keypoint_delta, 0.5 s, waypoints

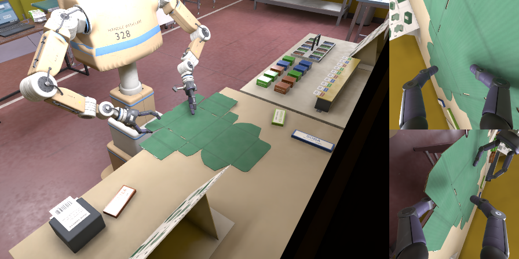R -195 790 991, 81 53 26, 50 -85 16, 66, tips 0 -42 146, 0 40 147. L -8 783 1098, 18 58 -80, -12 82 56, 64, tips 0 40 145, 0 -41 147. Base. Camera 831, 0 64 77, 100 1 0

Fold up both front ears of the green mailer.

R528442530502496501497503499t500500500i500500500 L497505502499512507505487491t500516500i500500500 B500501500
